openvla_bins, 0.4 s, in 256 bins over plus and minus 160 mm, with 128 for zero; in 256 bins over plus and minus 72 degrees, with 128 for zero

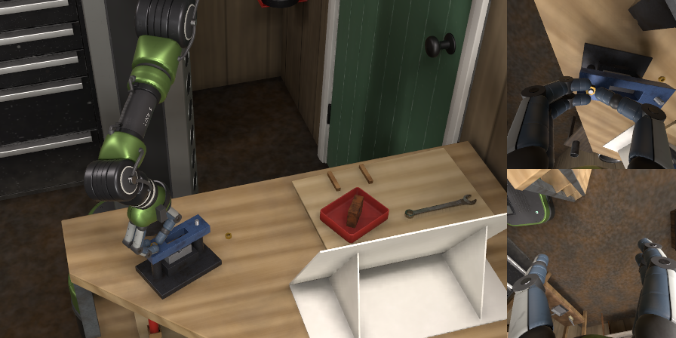R -563 103 1521, 0 74 68, -8 67 -73, 126, tips 0 -75 146, 12 74 147, -12 74 147. L -194 152 1592, 0 74 67, 71 -47 52, 4, tips 0 13 130, 12 -9 131, -12 -7 131. Base. Camera 1285, 0 -74 -67

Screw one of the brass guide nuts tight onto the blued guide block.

128 128 128 128 128 128 255 128 128 128 128 128 128 128 128 128 128 128 129 128 150 149 0 128 120 124 128 134 125 128 129 125 128 128 128
